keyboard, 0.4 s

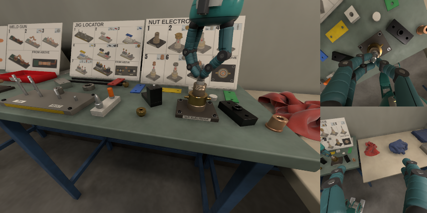R 355 -193 -132, 34 59 74, 91 -2 -40, 126, tips 0 -75 146, 12 74 147, -12 74 147. L 97 63 266, 1 100 6, 66 4 -75, 0, tips 0 10 145, 12 -11 147, -12 -4 145. Base. Head 37 31. Camera 181, 0 52 85, 100 0 0

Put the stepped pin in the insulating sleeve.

L> f4 thumb 0 5 2 index 0 -6 2
